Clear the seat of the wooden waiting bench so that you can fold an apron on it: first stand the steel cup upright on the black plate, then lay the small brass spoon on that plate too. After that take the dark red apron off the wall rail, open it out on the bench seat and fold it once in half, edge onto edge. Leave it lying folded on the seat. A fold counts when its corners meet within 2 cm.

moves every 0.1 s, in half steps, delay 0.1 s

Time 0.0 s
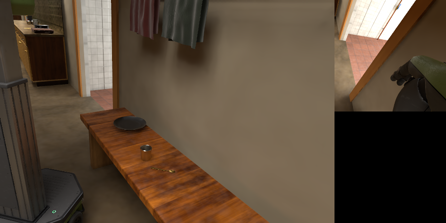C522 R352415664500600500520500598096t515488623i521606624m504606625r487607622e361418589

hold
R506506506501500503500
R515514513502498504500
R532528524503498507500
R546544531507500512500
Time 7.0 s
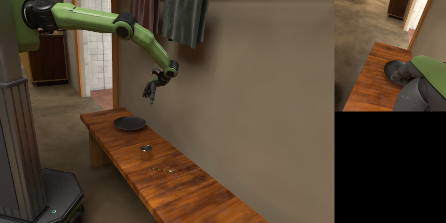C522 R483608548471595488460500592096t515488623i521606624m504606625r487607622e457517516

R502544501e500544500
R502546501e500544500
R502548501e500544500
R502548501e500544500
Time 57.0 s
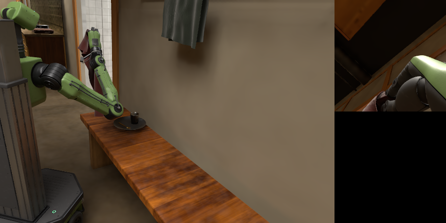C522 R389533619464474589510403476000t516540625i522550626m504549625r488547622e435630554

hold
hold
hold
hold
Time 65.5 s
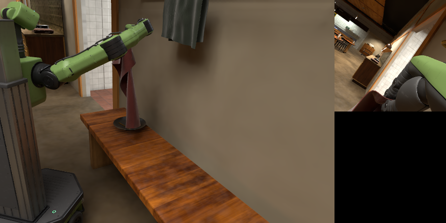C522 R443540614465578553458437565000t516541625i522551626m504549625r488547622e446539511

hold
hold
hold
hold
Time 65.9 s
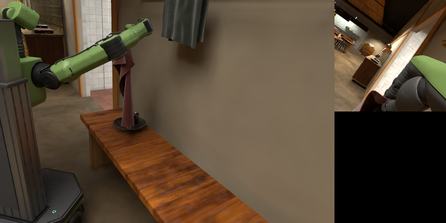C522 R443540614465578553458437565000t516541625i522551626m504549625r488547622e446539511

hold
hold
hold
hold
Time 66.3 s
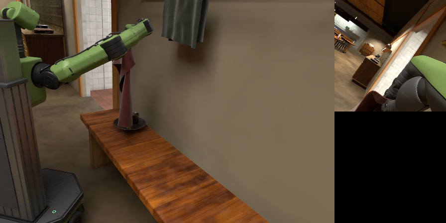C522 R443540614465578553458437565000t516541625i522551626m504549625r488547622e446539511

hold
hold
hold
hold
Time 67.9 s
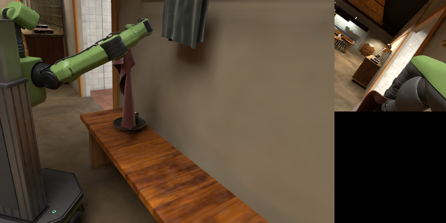C522 R443540614465578553458437565000t516541625i522551626m504549625r488547622e446539511

hold
hold
hold
hold
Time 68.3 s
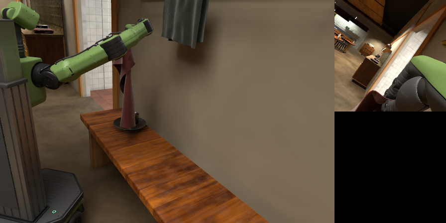C522 R443540614465578553458437565000t516541625i522551626m504549625r488547622e446539511

hold
hold
hold
hold
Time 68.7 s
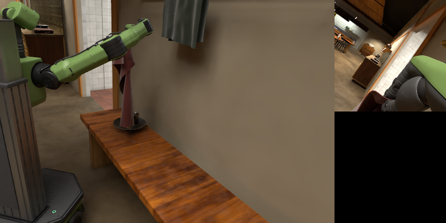C522 R443540614465578553458437565000t516541625i522551626m504549625r488547622e446539511

hold
hold
hold
hold
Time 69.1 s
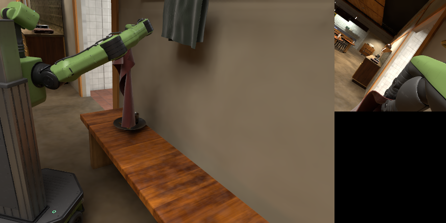C522 R443540614465578553458437565000t516541625i522551626m504549625r488547622e446539511

hold
hold
hold
hold
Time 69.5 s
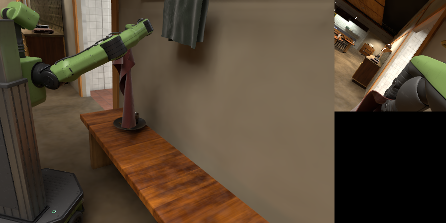C522 R443540614465578553458437565000t516541625i522551626m504549625r488547622e446539511

hold
hold
hold
hold
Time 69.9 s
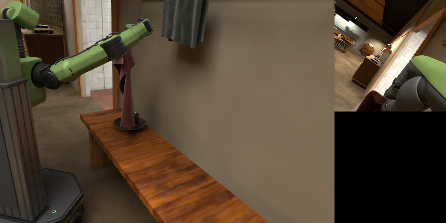C522 R443540614465578553458437565000t516541625i522551626m504549625r488547622e446539511

hold
hold
R502502497502498501500
R513512487507492507500
R527526475514484515500
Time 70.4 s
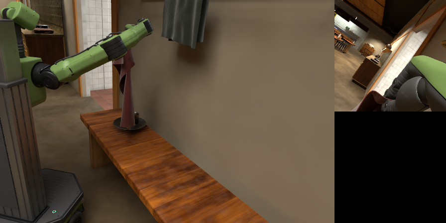C522 R443540614465577553458437565000t516541625i522551626m504549625r488547622e447540511

R544544460523476520500
R555556448526472522500
R558564443523472520500
R555564440514476512500
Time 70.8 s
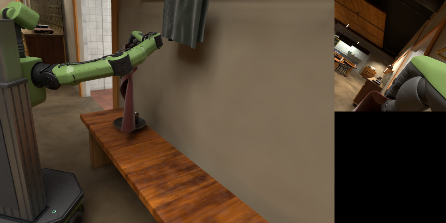C522 R452548606446563556458422547000t516541625i522551626m504549625r488547622e455560512

R551562438500482500500
R550558440488490492500
R550558440476494489500
R550558440467498488500
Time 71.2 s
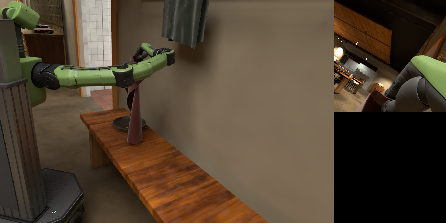C522 R464562593437559550456419539000t516541625i522551626m504549625r488547622e457570514

R551558443463502490500
R551558445462506496500
R551560445464512503500
R553562444467516506500
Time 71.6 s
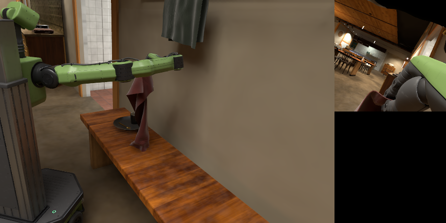C522 R475575580441573535452434558000t516541625i522551626m504549625r488547622e456565517

R553564444473522508500
R550564444477526509500
R550564444481528504500
R548564443484528499500
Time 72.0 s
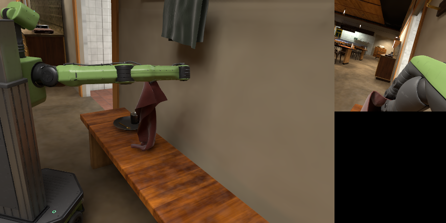C522 R487590568441575529468445577000t516541625i522551626m504549625r488547622e457570519

R544564443486524488500
R540564440489516478500
R534566439492508468500
R530564438495498461500
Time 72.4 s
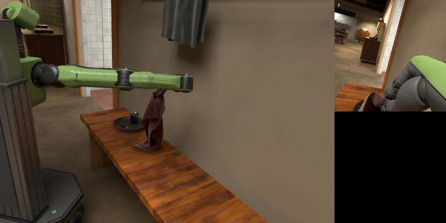C522 R498606553455584531478456587000t516541625i522551626m504549625r488547622e458578518

R528564437496492456500
R528566437496490456500
R528568437493488457500
R529568440490488462500
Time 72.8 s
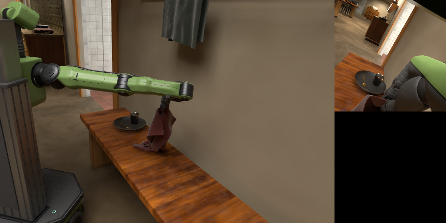C522 R505619541479594528463466587000t516542625i522552626m504549625r488547622e458582516

R528568441488492465500e496520481
R528570441484494470500
R526570440482496473500
R523568441482498476500
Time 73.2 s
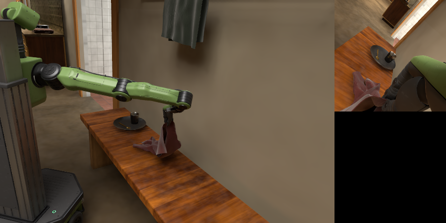C522 R513637526506598517450488586000t516542625i522552626m504549625r488547622e456588510

R520552453485500483500
R514536468489502488500
R507518486
hold
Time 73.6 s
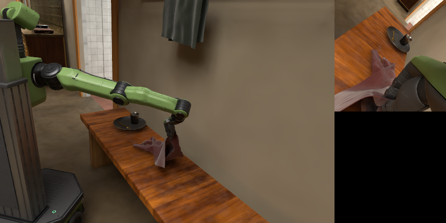C522 R517647516517598507450502586000t516542625i522552626m504549625r488547622e455589507

hold
R500498500
hold
hold
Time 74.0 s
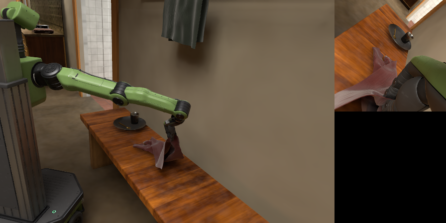C522 R517648516518598507450503586000t516542625i522552626m504549625r488547622e455589507

hold
hold
hold
hold
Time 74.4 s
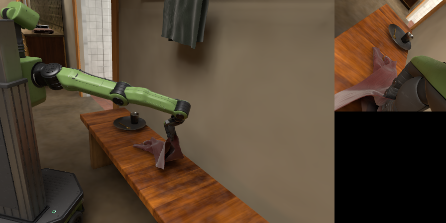C522 R517648516518598507450503587000t516542625i522552626m504549625r488547622e455589507

hold
hold
hold
hold
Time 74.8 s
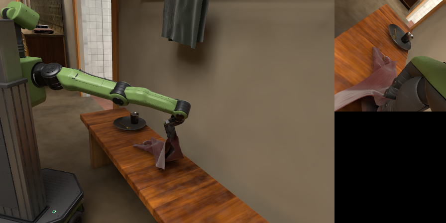C522 R517648516518598507450503587000t516542625i522552626m504549625r488547622e455589507

hold
hold
hold
hold
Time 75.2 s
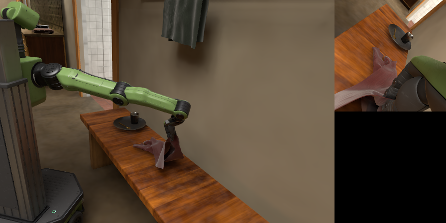C522 R517648516518598507450503587000t516542625i522552626m504549625r488547622e455589507

R506508485494498494500
R510520468491498489500
R514532454488500485500
R517538446488502482500
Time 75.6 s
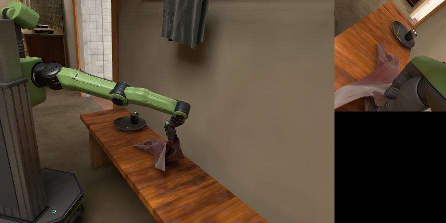C522 R518650513521598504449508586000t516542625i522552626m504549625r488547622e455590506

R520544446489502481500
R520546449490504479500
R517538461493504481500
R512528475495502487500
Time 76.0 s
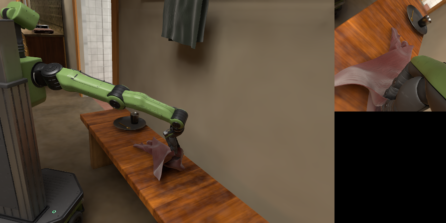C522 R523659501535594496453522586000t516542625i522552626m504549625r488547622e454592501

R506514487497502493500
hold
hold
hold
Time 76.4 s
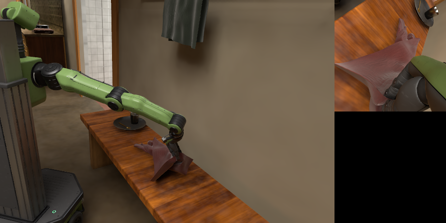C522 R525663497541591493456526586000t516542625i522552626m504549625r488547622e453593499

hold
hold
hold
hold
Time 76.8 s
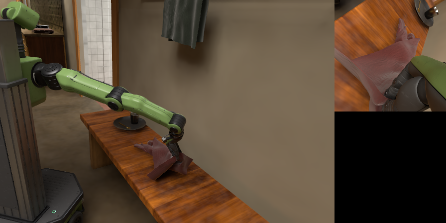C522 R525663498541591493456526586000t516542625i522552626m504549625r488547622e453593499

R500504500e500506500
R500518500e500518500
R501534498e500532500
R501546498e500542500
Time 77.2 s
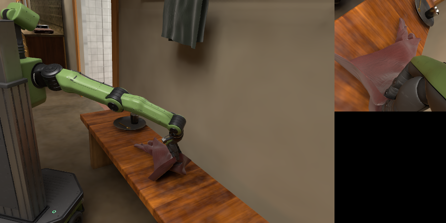C522 R525664498541591493456526586000t516542625i522552626m504549625r488547622e453595499

R500554500e498546499
R502550501e500544500
R503546499e500544500
R503542499e500544500
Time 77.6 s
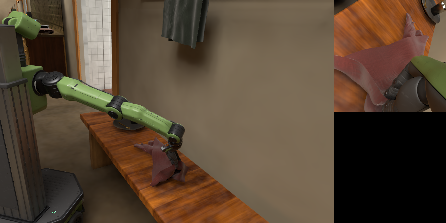C522 R524676498541591493456526586000t516542625i522552626m504549625r488547622e453605499

R501544498e500544500
R500542500e500544500
R500534500e501542503
R503518499e499526502
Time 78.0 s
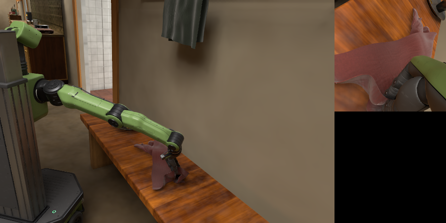C522 R525685497541591493456526586000t516542625i522552626m504549625r488547622e453615499

hold
hold
hold
hold
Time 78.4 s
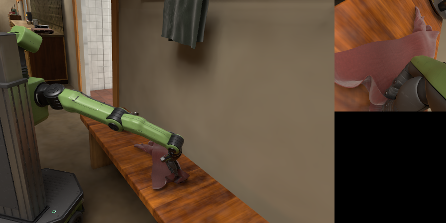C522 R525687497541591493456526586000t516542625i522552626m504549625r488547622e453618499

hold
hold
R502512494498500496500
R503526488497502493500
R503534485497502491500
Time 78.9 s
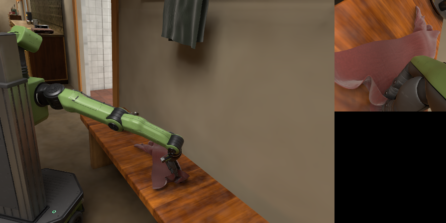C522 R525689497542590492456528586000t516542625i523552626m504549625r488547622e452619498

R504536483495502489500
R505534486495502489500
R503526488497504491500t502529486i496480491r500501500
R502516494t501518492i498489495m500500498r499506501
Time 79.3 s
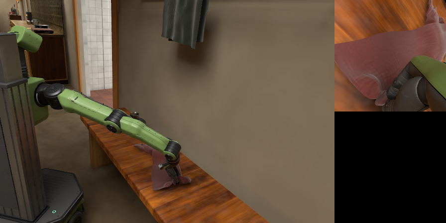C522 R526696493549587489460533586000t516542625i523552626m504549625r488547622e451620496

Rt500496498i499506500m500512500r499515501
Rt499481500i498517499m500517500r499523500
Rt499477500i498518500m500521501r500518499
R500500500t499482501i498519499m500515501
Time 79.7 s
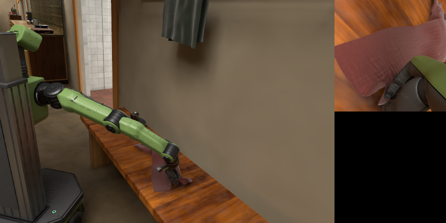C522 R526698493550586488462534586014t516533624i522560625m504562625r487565622e451620495

Rt500493500i499516499m500507500r501504499
Rt500499500i499514499
Rm500499500
Ri500509501
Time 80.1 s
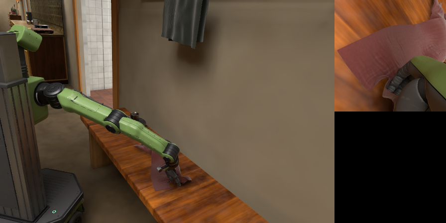C522 R526697492550586488462534586036t515521624i520572623m504573625r488572621e451620495

Ri501507501
Ri502506502
hold
Ri502505503
R500500500
R501480498499496504500i502505502
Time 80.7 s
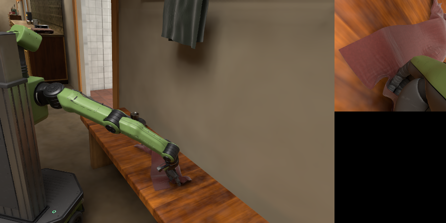C522 R526697493550586488462534586036t515521624i520573624m504572625r488572621e451620495

R501456498502494508500
R503428499502492508500i500499500
R501416498503492507500i499495499
R500424500502494504500i499494499
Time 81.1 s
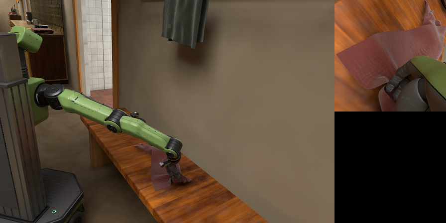C522 R527686492546588492456531584038t515521624i522577626m504572625r488572621e453619498

R497446501502498504500
R497472501
hold
hold
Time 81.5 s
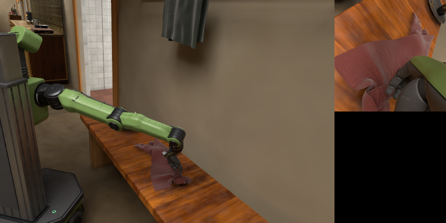C522 R526676492544590494454529584035t515521624i521572625m504572625r488572621e453618500

hold
hold
R497502522501502506500t500495500i500505500m500505500r500505500
R492502548504506515500t500487500i500513500m500514500r500513500
R486504575506510523500r500513500
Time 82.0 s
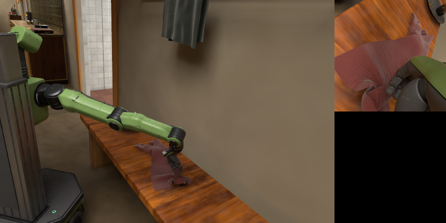C522 R526676494542590494454528584037t515521624i521573625m504573625r488573621e453618500

R478506596509512530500r500508500
R474506613509514533500
R470504622508516534500i500501500
R467504627506518533500
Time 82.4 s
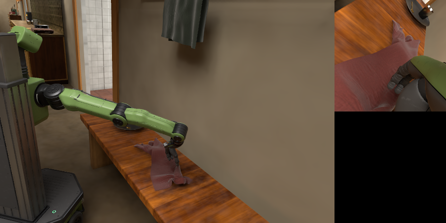C522 R521678514522597496457514589061t515509624i521585625m504585625r488586621e456614507

R462504627505518532500
R461502626503518531500
R460500623501520527500
R457500623500522524500
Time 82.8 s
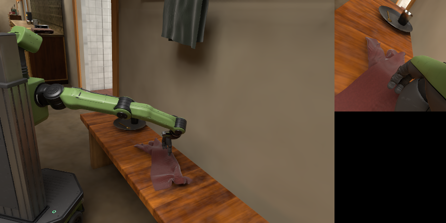C522 R512679542497600497468502595062t515508624i521585625m504585625r488586621e457609516

R454500618501522523500
R455500609502520518500
R459498596500520514500
R469498571500516510500
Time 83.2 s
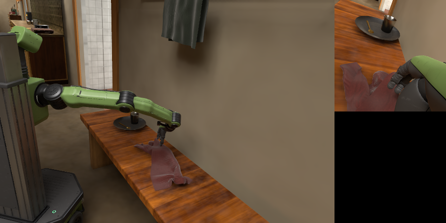C522 R500679570478598499485498599062t515508624i521585625m504585625r488586621e458602524

R480500544501510506500
R490500522
hold
hold
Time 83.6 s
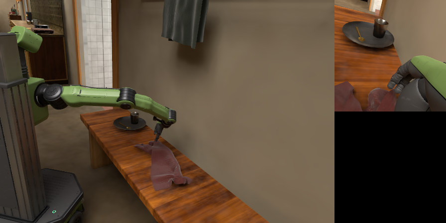C522 R496679579474597500491498600062t515508624i521585625m504585625r488586621e458601525

R501500498500502500500
hold
hold
hold
